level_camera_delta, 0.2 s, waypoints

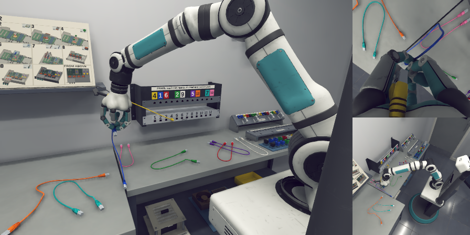R -240 240 690, -22 97 10, 93 17 34, 4, tips 0 -6 140, -14 5 115, 5 7 137, -6 13 140, 20 7 90. Base. Camera 1308, 0 27 96, 100 -2 0

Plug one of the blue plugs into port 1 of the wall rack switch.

R523515507505499496496t500514488i495501492m492489490r504487492l499499503 B500500500
